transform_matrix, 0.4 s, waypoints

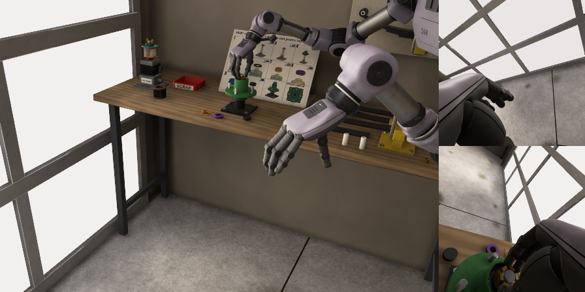R 545 -505 155, 0 0 -100, 85 52 0, 25, tips 15 27 124, 22 68 126, 5 68 125, -11 40 65, -27 38 59. L 593 425 255, 0 0 -100, -100 0 0, 96, tips 15 12 123, 26 -105 124, 5 -106 125, -16 -106 122, -40 -102 103. Base. Camera 846 1126 644, -12 -89 -44, -99 11 4
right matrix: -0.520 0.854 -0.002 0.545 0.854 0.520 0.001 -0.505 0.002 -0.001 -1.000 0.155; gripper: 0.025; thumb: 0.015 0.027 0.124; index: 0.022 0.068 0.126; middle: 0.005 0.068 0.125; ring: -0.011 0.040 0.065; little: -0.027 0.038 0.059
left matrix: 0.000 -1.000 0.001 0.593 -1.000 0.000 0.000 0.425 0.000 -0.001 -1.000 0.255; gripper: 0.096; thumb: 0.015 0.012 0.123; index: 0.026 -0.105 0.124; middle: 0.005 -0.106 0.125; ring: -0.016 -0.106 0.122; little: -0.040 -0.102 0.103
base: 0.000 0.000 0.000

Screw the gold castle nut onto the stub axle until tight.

right matrix: -0.009 1.000 -0.002 0.544 1.000 0.009 0.003 -0.506 0.003 -0.002 -1.000 0.154; gripper: 0.006; thumb: 0.022 0.073 0.100; index: 0.020 0.040 0.115; middle: 0.005 0.041 0.113; ring: -0.011 0.040 0.060; little: -0.027 0.038 0.056
left matrix: 0.000 -1.000 0.000 0.592 -1.000 0.000 0.000 0.425 0.000 0.000 -1.000 0.255
